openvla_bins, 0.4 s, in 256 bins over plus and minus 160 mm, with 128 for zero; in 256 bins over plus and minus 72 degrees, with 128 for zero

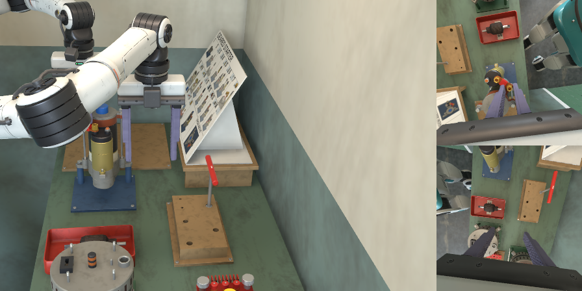R -139 16 1136, -6 88 47, 99 -2 16, 80. L -340 -70 1382, -7 88 47, -98 2 -17, 23. Base. Camera 846, 7 -88 -47

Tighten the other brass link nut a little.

128 128 128 128 128 128 160 128 129 128 128 128 128 0 128 128 128
